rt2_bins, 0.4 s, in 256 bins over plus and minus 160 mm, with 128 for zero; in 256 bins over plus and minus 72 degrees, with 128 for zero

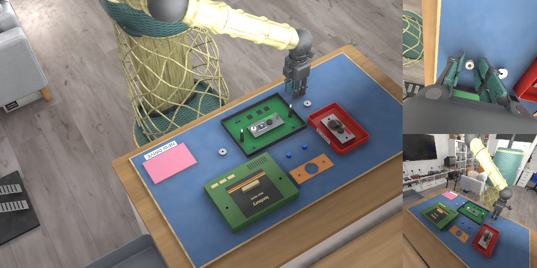R 679 181 34, 0 0 -100, 100 -4 0, 32. Camera 1656 -651 1429, -56 25 -79, 51 85 -9

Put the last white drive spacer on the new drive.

0 128 128 128 128 128 128 237
